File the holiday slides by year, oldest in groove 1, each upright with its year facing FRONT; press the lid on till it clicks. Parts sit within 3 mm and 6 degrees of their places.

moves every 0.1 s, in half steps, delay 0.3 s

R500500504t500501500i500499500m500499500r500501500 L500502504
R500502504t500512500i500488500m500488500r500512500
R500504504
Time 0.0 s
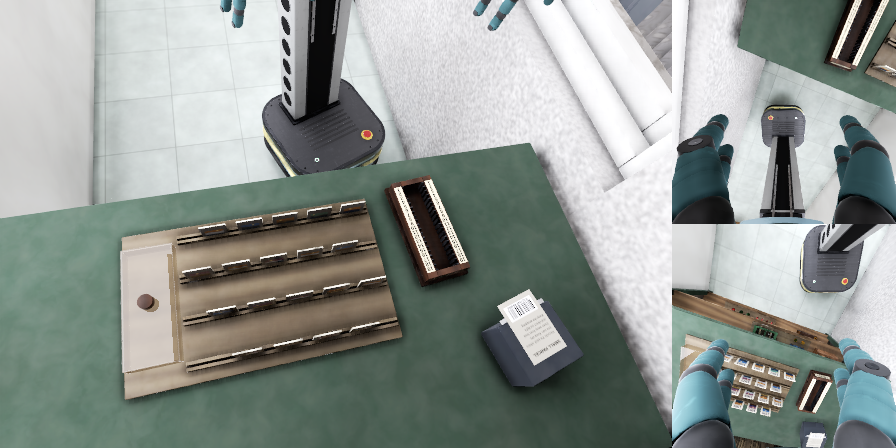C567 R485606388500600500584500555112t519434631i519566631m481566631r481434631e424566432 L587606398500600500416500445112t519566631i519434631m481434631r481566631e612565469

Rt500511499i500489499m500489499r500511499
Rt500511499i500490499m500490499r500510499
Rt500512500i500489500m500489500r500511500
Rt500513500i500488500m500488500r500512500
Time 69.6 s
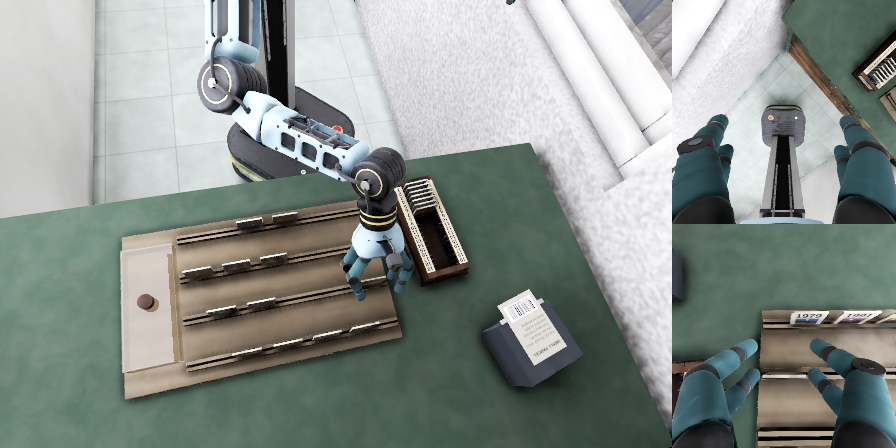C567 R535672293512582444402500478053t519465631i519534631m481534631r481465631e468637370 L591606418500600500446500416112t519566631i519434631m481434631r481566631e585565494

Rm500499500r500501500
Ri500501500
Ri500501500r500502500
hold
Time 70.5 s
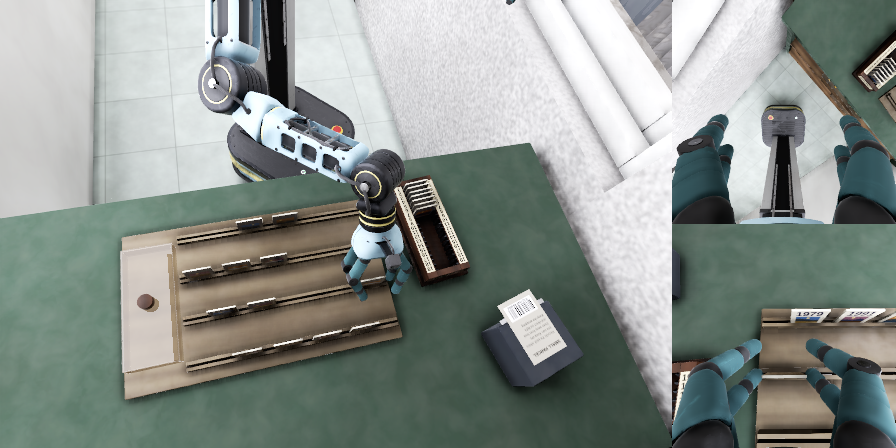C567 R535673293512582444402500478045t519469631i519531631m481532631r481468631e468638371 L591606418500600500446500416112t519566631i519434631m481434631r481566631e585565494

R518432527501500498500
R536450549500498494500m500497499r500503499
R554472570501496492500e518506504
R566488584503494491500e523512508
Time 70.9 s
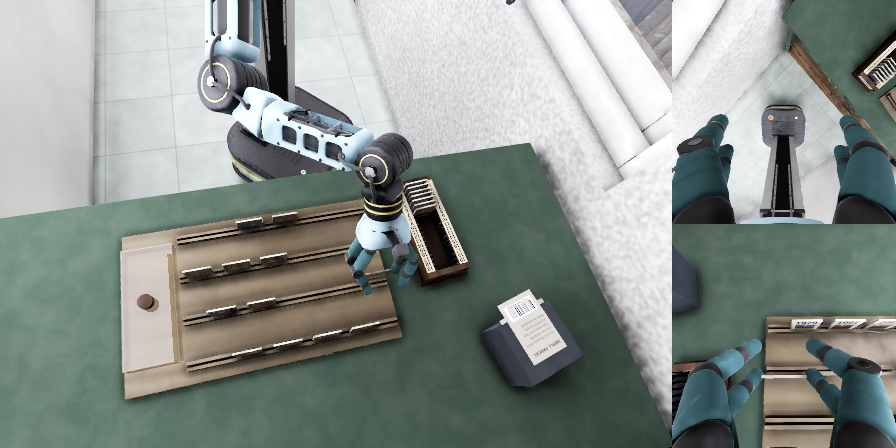C567 R536662294513582444402500478045t519469631i519531631m481532631r481468631e469636369 L591606418500600500446500416112t519566631i519434631m481434631r481566631e585565494

R572496591503494491500
R571498593503494491500m500496500
R572500591503494491500
R566500584503494491500
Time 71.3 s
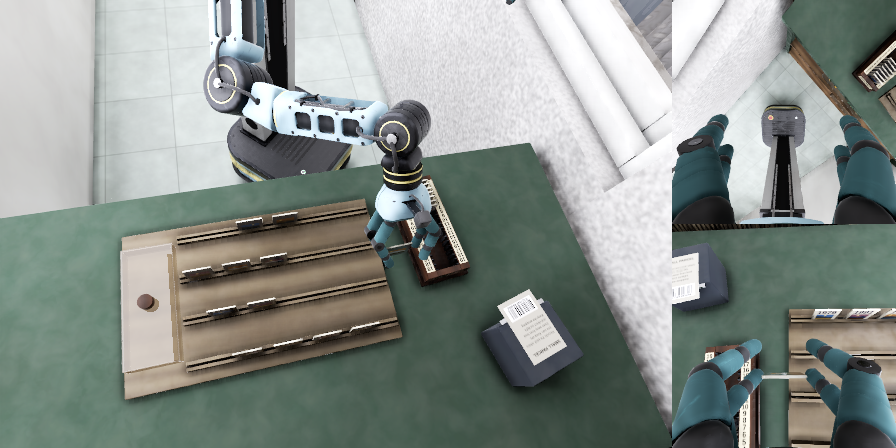C567 R546657306518582445403505476045t519469631i519531631m481532631r481469631e471636370 L591606418500600500446500416112t519566631i519434631m481434631r481566631e585565494

R558500575503496491500
R547502561503496492500e528510512
R535506546r500504500e521506507
R521510531
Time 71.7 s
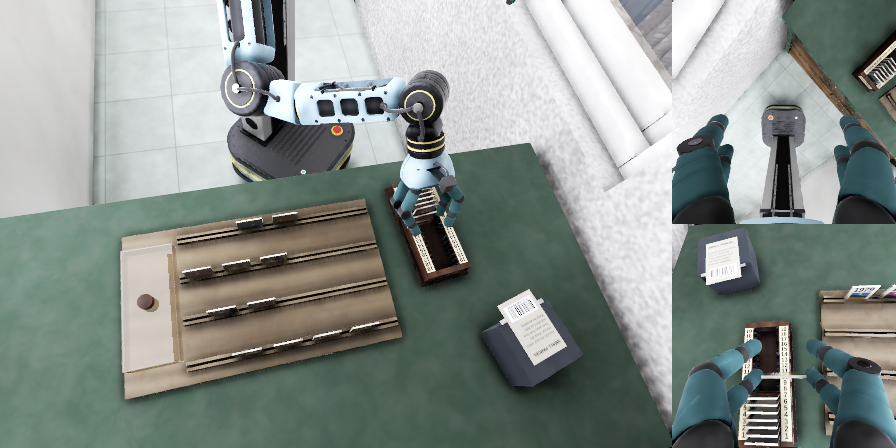C567 R558657321524581447404510473045t519469631i519531631m481532631r481468631e477640373 L591606418500600500446500416112t519566631i519434631m481434631r481566631e585565494

R510512518501498498500
hold
R501506504
hold
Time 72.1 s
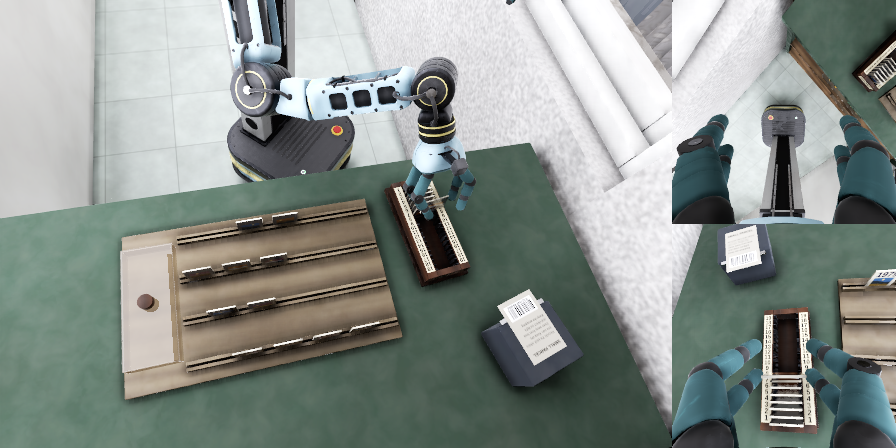C567 R564658328527581448405513472045t519469631i519531631m481532631r481468631e481642375 L591606418500600500446500416112t519566631i519434631m481434631r481566631e585565494

Rm500496499
hold
R499504502
R499518502m500496500
R499534502r500505499
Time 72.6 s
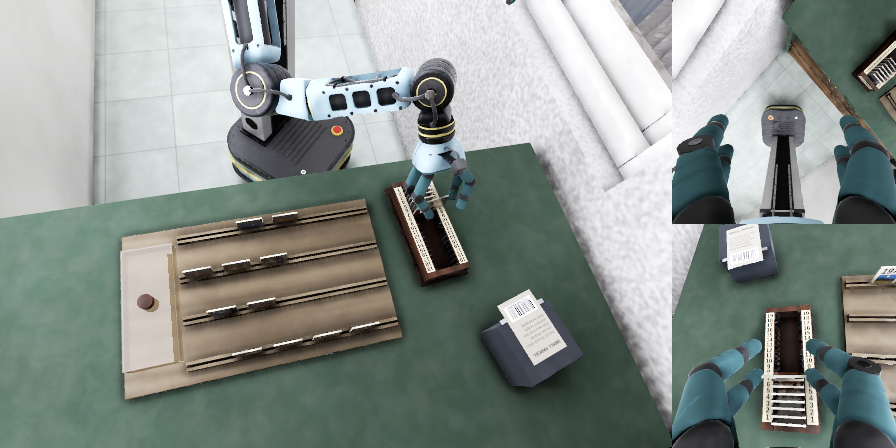C567 R565659329528581449405514471045t519469631i519531631m481532631r481468631e480643375 L591606418500600500446500416112t519566631i519434631m481434631r481566631e585565494

R499538504
R499530504
R495518502m500495499
R492510499
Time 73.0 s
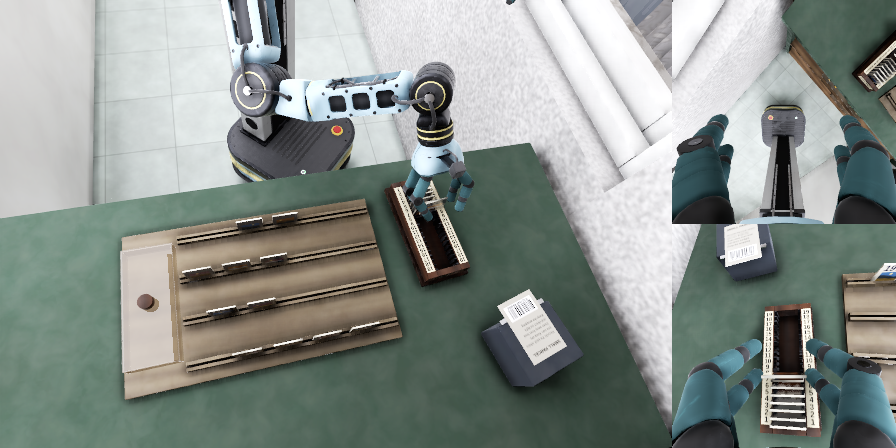C567 R565661329527581449405514471045t519469631i519531631m481531631r481468631e480643376 L591606418500600500446500416112t519566631i519434631m481434631r481566631e585565494

R490506499
R492506499
R497508503499500502500
R501512503498500506500
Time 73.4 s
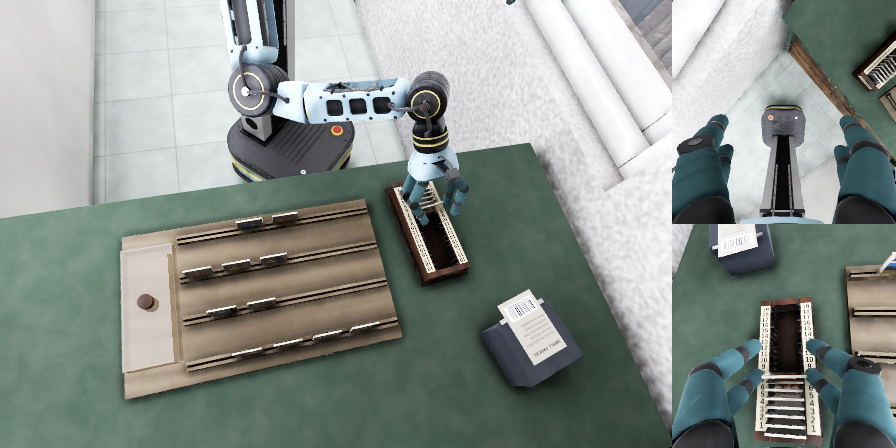C567 R564666329527581449405514471045t519469631i519531631m481532631r481469631e479645377 L591606418500600500446500416112t519566631i519434631m481434631r481566631e585565494

R509520505495500513500
R513526507493500519500t500496500i500504500m500499500r500502500
R513526507493500519500r500501500
R508524507495500515500t500495500i500505500m500502500r500499500
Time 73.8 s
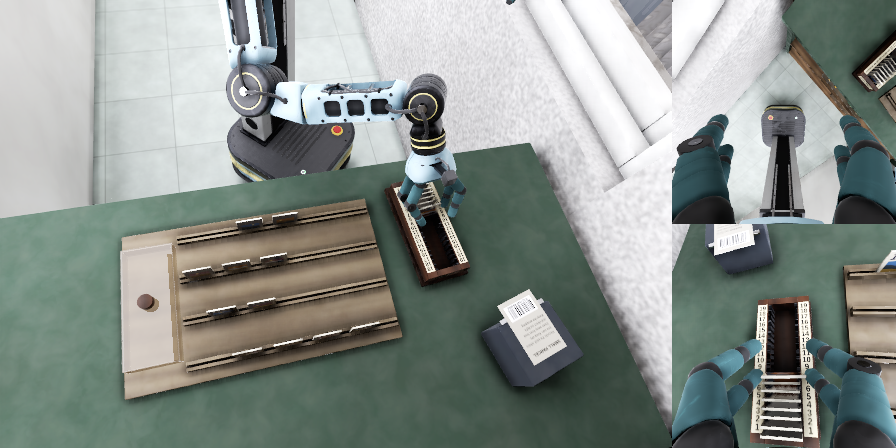C567 R564667329527581448405513471045t519469631i519531631m481531631r481468631e478645377 L591606418500600500446500416112t519566631i519434631m481434631r481566631e585565494

R504516506m500503500r500498500
R501508504m500503500r500498500
Rm500503500r500497500
Rm500503500
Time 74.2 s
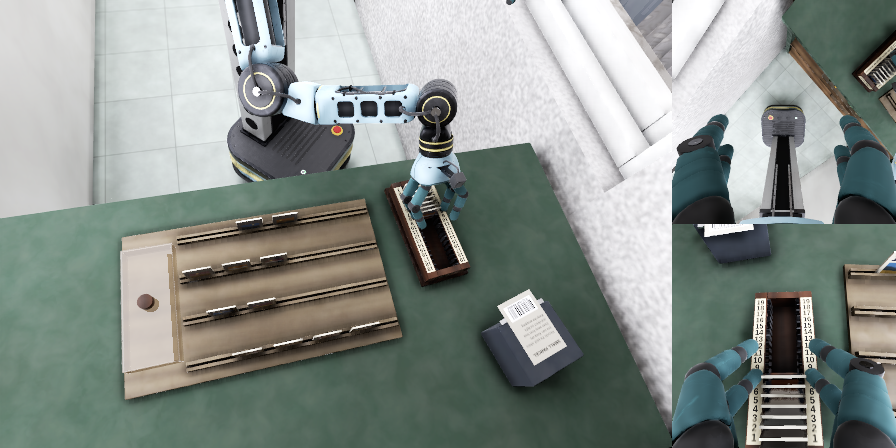C567 R565671329518582446404502471052t519465631i519534631m481532631r481467631e483645378 L591606418500600500446500416112t519566631i519434631m481434631r481566631e585565494

Rr500498500
hold
Rr500499500
hold
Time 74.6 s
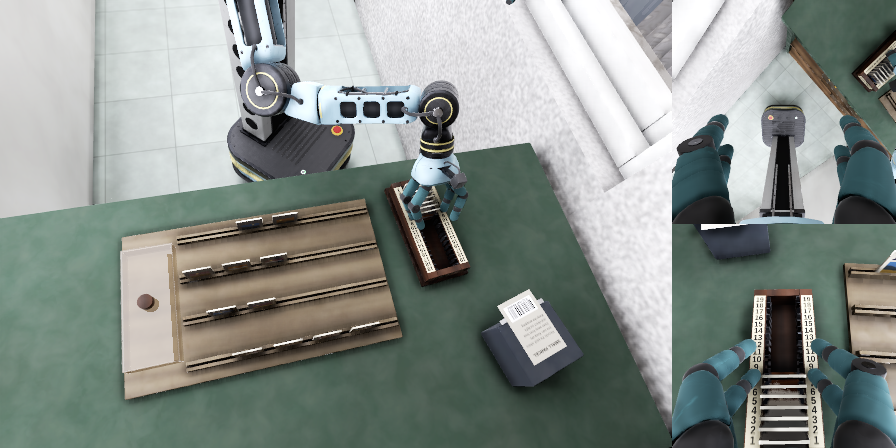C567 R566672329517582445404500471056t519464631i519536631m481535631r481465631e484645378 L591606418500600500446500416112t519566631i519434631m481434631r481566631e585565494

hold
R499494502t500501500i500499500m500499500r500501500
R499486502
R497470501
R490458499e501484485
R467458491e479484482
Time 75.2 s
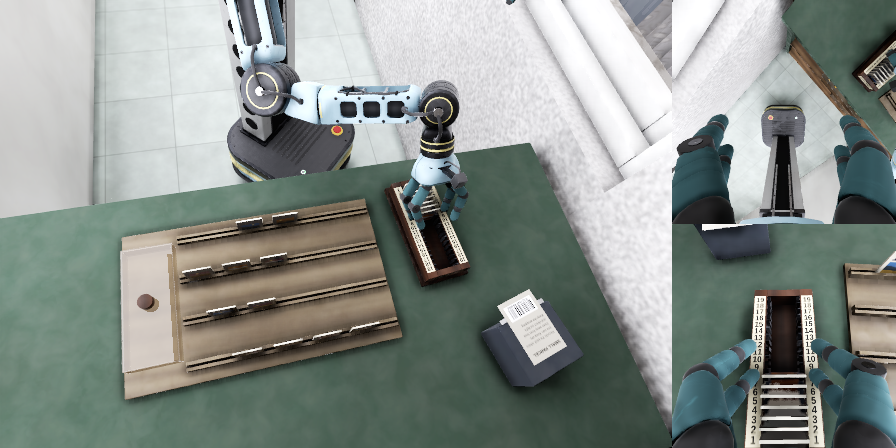C567 R566672329517582445404500471055t519464631i519536631m481536631r481464631e484645378 L591606418500600500446500416112t519566631i519434631m481434631r481566631e585565494

R438468483500502500500e454488480
R414482474500504500500e432492483
R401492469
R395498467499504502500
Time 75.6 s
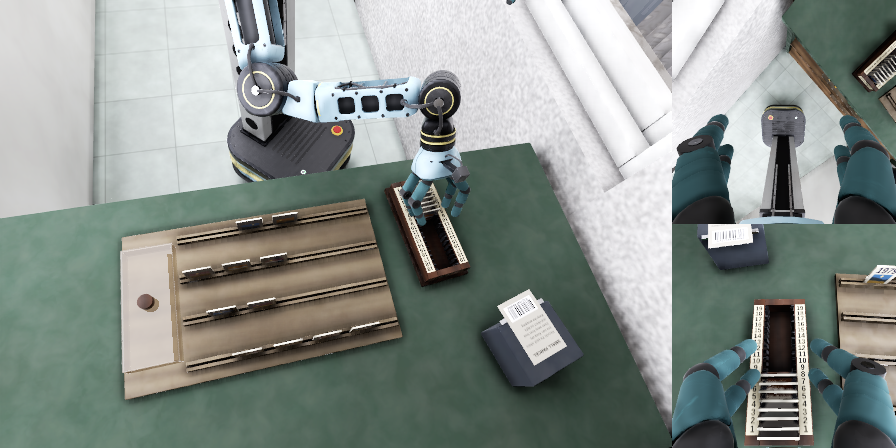C567 R563665328517582445404500471055t519465631i519535631m481536631r481465631e483643376 L591606418500600500446500416112t519566631i519434631m481434631r481566631e585565494

R391500466499504502500
R389500466499504502500
R389500466
R389500466499504502500e407468506
